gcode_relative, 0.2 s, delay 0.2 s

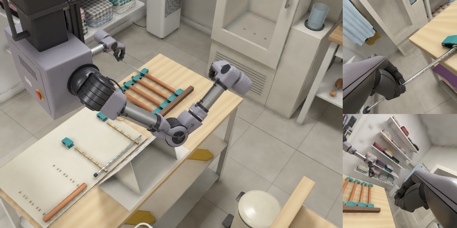R 602 -249 1143, 17 47 -87, 30 81 50, 0, tips 14 40 124, 21 50 125, 5 50 124, -12 41 60, -27 39 55. L 585 436 820, 0 0 -100, -98 -17 0, 3, tips 15 -38 124, 21 -55 125, 5 -56 125, -12 -43 56, -28 -41 51. Base. Camera -417 -1035 2231, 49 49 -73, 75 -66 5

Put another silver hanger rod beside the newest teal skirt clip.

T1 G91 G1 X0.0 Y0.0 Z0.0 A0.0 B0.0 C0.0 S0.1
T2 G91 G1 X0.9 Y-6.0 Z0.2 A0.0 B0.0 C0.0 S0.0
